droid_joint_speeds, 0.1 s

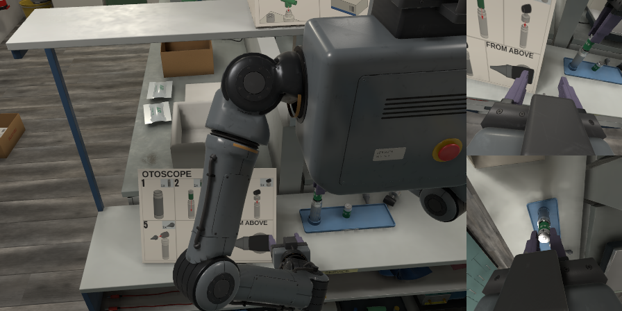R joints 0 -1 -30 92 -25 -93 -34, 356 -13 162, 0 0 -100, 100 -1 0, 24. L joints -38 22 -56 94 59 9 18, 171 133 143, 90 -1 -44, -1 -100 0, 63. Torso joints 678. Base. Camera -581 321 1077, 78 -5 -63, -8 -100 -2

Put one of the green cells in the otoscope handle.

[0.03, 0.04, -0.05, -0.11, 0.02, 0.11, 0.03, 1.00, 0.00, 0.00, 0.00, 0.00, 0.00, 0.00, 0.00, 0.33, 0.000, 0.000, 0.000, 0.00]
